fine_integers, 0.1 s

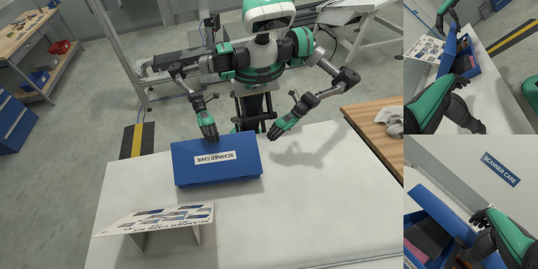R 421 -340 1048, 45 10 -89, 86 19 46, 69, tips 15 4 125, 21 88 126, 4 88 125, -13 88 122, -28 90 109. L 409 1 967, 0 0 -100, -17 98 0, 96, tips 15 12 123, 21 -106 124, 4 -106 125, -13 -106 122, -28 -103 103. Base. Camera 974 -364 1781, -62 -4 -78, 12 98 -14
42110,-34020,104842,17433,21807,5377,6950,1470,356,12472,2085,8798,12562,356,8813,12537,-1273,8834,12183,-2784,9019,10891,40890,79,96694,-2746,31271,16,9600,1511,1226,12268,2117,-10572,12422,432,-10639,12511,-1271,-10616,12203,-2761,-10298,10300,0,0,0

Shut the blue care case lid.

41261,-34041,103443,17090,21601,5771,7019,1409,383,12476,2081,8837,12560,360,8854,12537,-1269,8874,12181,-2794,9111,10893,40884,83,96725,-2745,31266,14,9600,1510,1265,12349,2121,-10611,12430,417,-10581,12568,-1269,-10634,12198,-2795,-10408,10188,12,0,0
